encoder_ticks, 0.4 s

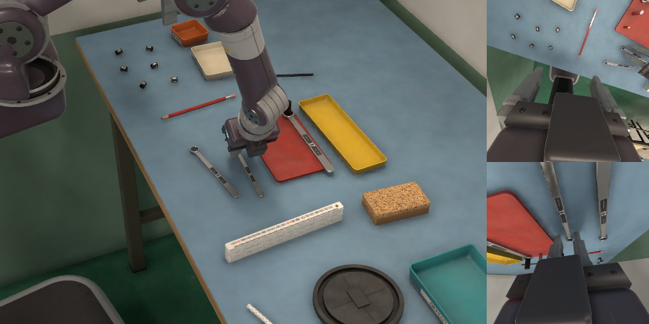R joints 20 53 49 62 58 36 30, 450 -213 28, 11 49 -87, -97 23 0, 24. L joints -24 30 11 107 0 32 24, 412 35 237, 0 0 -100, 0 -100 0, 94. Torso joints 817. Camera -220 -1220 1069, 42 62 -66, 83 -55 1
2276,2648,2602,2750,2710,2455,2385,24,1780,2395,2170,3269,2047,2407,2317,94,817

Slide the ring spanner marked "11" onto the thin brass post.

2276,2670,2600,2734,2714,2453,2380,24,1779,2395,2170,3269,2047,2407,2318,94,817
